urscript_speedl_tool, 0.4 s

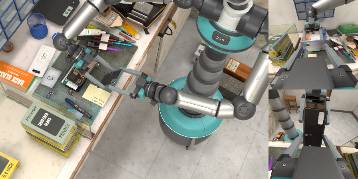R -44 1548 762, 75 53 -39, -46 1 -89, 72. L -1 1511 741, -85 28 44, 45 -1 89, 80. Camera 1728, 4 91 42, 100 -4 0

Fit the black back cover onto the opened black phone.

speedl(in_tool([0.000, 0.000, 0.000, 0.00, 0.00, 0.00]), a=5) # right
rq_move(33) # right
speedl(in_tool([0.000, -0.001, 0.011, 0.00, 0.00, 0.00]), a=5) # left
rq_move(0) # left
